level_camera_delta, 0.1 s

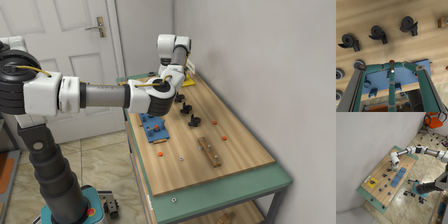R -16 662 1004, 0 100 0, -46 0 -89, 4, tips 0 -8 199, 8 5 199, -6 3 200. Base. Camera 782, -2 59 81, 100 3 0

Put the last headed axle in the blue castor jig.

R452485541500500500496t500505498i493496497m507496497 B500500500
